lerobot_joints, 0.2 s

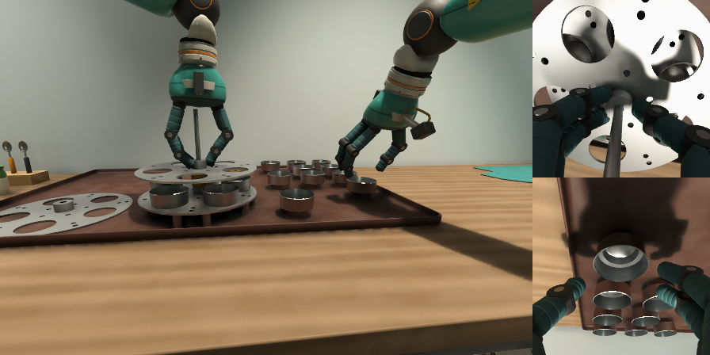R joints 118 28 -81 59 -90 60 101, 678 86 67, 32 33 -89, -72 69 0, 66, tips 0 -42 146, 12 41 147, -12 41 147. L joints 140 87 -118 105 -71 76 -8, 492 336 89, -3 2 -100, 69 -72 -4, 16, tips 0 17 145, 12 -16 146, -12 -17 147. Torso joints 375. Base. Head 27 13. Camera 177 43 150, 87 45 -22, 46 -89 0
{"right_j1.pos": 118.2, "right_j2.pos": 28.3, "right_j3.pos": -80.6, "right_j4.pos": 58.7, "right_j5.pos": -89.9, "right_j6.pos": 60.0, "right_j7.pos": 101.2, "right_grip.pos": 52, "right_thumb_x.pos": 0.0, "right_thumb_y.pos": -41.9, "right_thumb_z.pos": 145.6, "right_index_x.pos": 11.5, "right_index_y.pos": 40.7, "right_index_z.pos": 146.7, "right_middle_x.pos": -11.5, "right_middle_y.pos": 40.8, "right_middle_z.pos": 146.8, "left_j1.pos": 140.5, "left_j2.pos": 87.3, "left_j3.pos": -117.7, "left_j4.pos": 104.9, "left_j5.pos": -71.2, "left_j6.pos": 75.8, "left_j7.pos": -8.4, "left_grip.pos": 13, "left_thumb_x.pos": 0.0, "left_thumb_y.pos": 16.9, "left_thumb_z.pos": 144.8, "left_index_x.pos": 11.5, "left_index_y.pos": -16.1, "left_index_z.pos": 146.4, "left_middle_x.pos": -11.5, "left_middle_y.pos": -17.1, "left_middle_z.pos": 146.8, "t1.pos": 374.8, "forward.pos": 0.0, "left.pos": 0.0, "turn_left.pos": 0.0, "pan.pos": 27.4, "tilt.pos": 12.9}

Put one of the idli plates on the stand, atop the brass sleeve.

{"right_j1.pos": 118.2, "right_j2.pos": 28.3, "right_j3.pos": -80.6, "right_j4.pos": 58.7, "right_j5.pos": -89.9, "right_j6.pos": 60.0, "right_j7.pos": 101.3, "right_grip.pos": 52, "right_thumb_x.pos": 0.0, "right_thumb_y.pos": -41.5, "right_thumb_z.pos": 145.6, "right_index_x.pos": 11.5, "right_index_y.pos": 41.3, "right_index_z.pos": 146.7, "right_middle_x.pos": -11.5, "right_middle_y.pos": 41.1, "right_middle_z.pos": 146.8, "left_j1.pos": 140.5, "left_j2.pos": 87.3, "left_j3.pos": -117.7, "left_j4.pos": 104.9, "left_j5.pos": -71.2, "left_j6.pos": 75.9, "left_j7.pos": -8.4, "left_grip.pos": 15, "left_thumb_x.pos": 0.0, "left_thumb_y.pos": 18.9, "left_thumb_z.pos": 144.8, "left_index_x.pos": 11.5, "left_index_y.pos": -19.1, "left_index_z.pos": 146.4, "left_middle_x.pos": -11.5, "left_middle_y.pos": -20.1, "left_middle_z.pos": 146.8, "t1.pos": 374.9, "forward.pos": -0.1, "left.pos": -0.2, "turn_left.pos": 0.0, "pan.pos": 27.4, "tilt.pos": 12.8}
